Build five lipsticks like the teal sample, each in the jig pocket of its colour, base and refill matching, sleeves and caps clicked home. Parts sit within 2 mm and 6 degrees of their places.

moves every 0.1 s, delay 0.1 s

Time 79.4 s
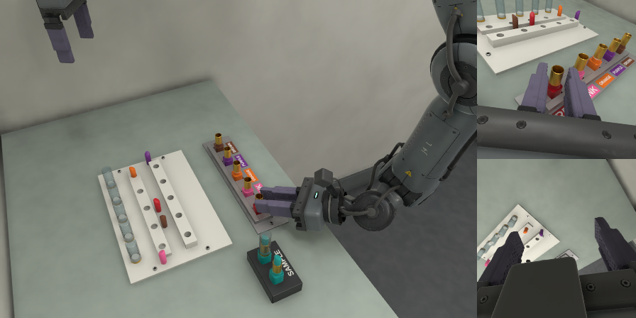C543 R417604446500600500512500599094e500556480 L509655387409525533534500594024e570560352

hold
hold
hold
L500487500
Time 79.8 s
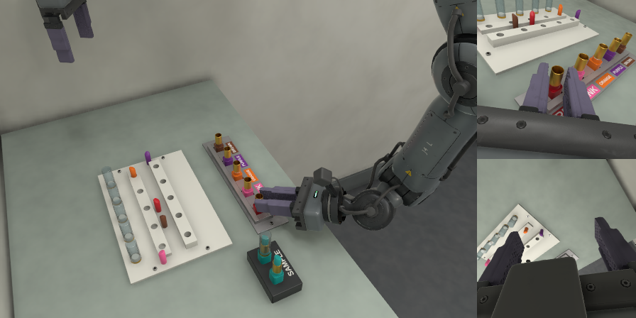C543 R416604446500600500512500599094e500556480 L509655386409525533534500594022e570560352

L499475500500500499478
L499477501499499494500
L496484507498499488500e502479464
L493492515497498479500
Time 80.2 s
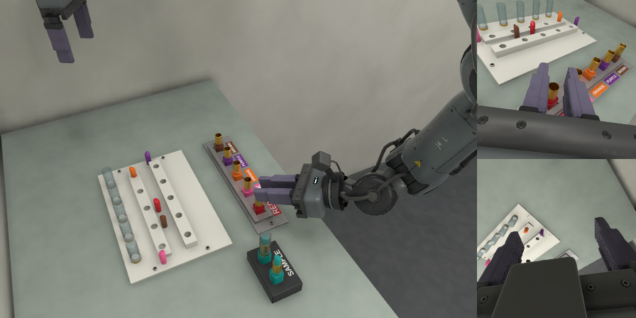C543 R417604446500600500512500599094e500556480 L508647387411532532533499594022e572554340

L491498520495497470500
L490500522494497465500
L490500523494496464500
L490501523493494464500
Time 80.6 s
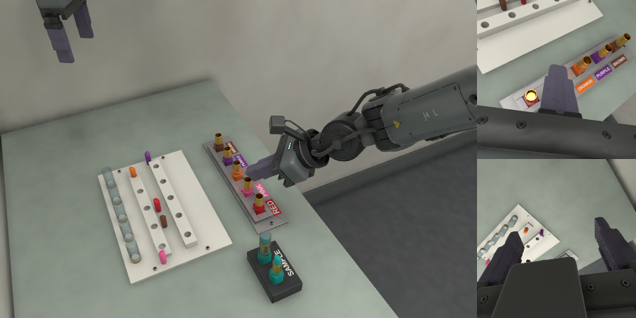C543 R416604446500600500512500599094e500556480 L505646396433571524527492596000e568546327

L490501523492494464500
L491505522491494465500e485529530
L490509520490494467500e491535551
L493511516491494473500
